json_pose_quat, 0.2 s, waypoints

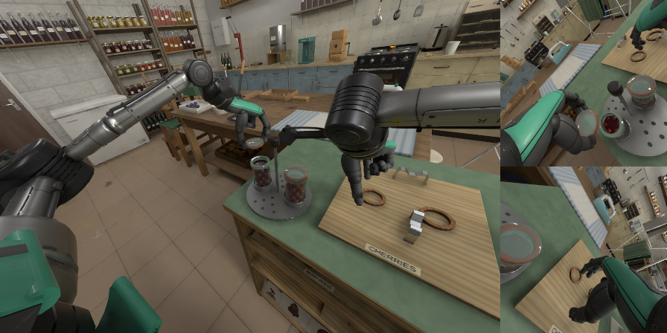R 522 25 108, -2 -28 -96, 100 0 -2, 69, tips 15 4 124, 24 89 125, 6 89 125, -10 40 66, -21 39 60. L 550 303 156, -1 0 -100, -90 44 1, 49, tips 15 -15 124, 25 -78 125, 6 -79 126, -10 -42 56, -22 -42 51. Base. Camera 191 51 381, 64 50 -58, 53 -84 -14
{"right": {"position": [0.522, 0.025, 0.108], "rotation": [0.093, 0.701, 0.700, -0.105], "gripper": 0.069, "thumb": [0.015, 0.004, 0.124], "index": [0.024, 0.089, 0.125], "middle": [0.006, 0.089, 0.125], "ring": [-0.010, 0.040, 0.066], "little": [-0.021, 0.039, 0.060]}, "left": {"position": [0.550, 0.303, 0.156], "rotation": [0.005, 0.531, -0.847, -0.001], "gripper": 0.049, "thumb": [0.015, -0.015, 0.124], "index": [0.025, -0.078, 0.125], "middle": [0.006, -0.079, 0.126], "ring": [-0.010, -0.042, 0.056], "little": [-0.022, -0.042, 0.051]}, "base": [0.000, 0.000, 0.000]}

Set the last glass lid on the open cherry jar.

{"right": {"position": [0.529, -0.059, 0.085], "rotation": [0.154, 0.720, 0.653, -0.178], "thumb": [0.015, 0.005, 0.124], "ring": [-0.010, 0.040, 0.065], "little": [-0.021, 0.039, 0.059]}, "left": {"position": [0.550, 0.303, 0.157], "rotation": [0.002, 0.535, -0.845, -0.006], "gripper": 0.035, "thumb": [0.017, -0.033, 0.121], "index": [0.023, -0.069, 0.125], "middle": [0.006, -0.071, 0.124], "ring": [-0.010, -0.041, 0.057], "little": [-0.021, -0.042, 0.051]}}
